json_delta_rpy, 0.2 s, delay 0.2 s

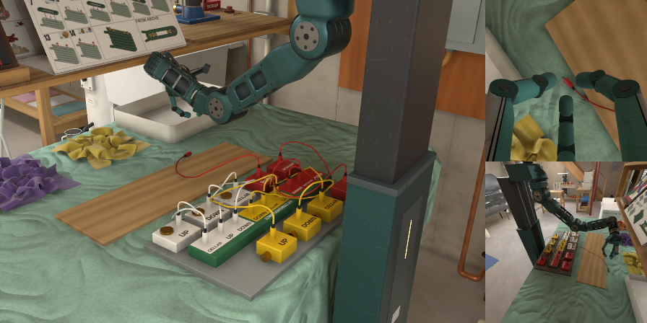R 610 -193 961, -7 -44 -90, -38 84 -38, 26, tips 0 -22 152, 19 11 152, -18 10 153. Base. Camera -488 1075 1549, 53 -74 -42, -81 -59 2

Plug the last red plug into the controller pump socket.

{"arm": {"position": {"x": 0.0, "y": -0.1, "z": -17.5}}}
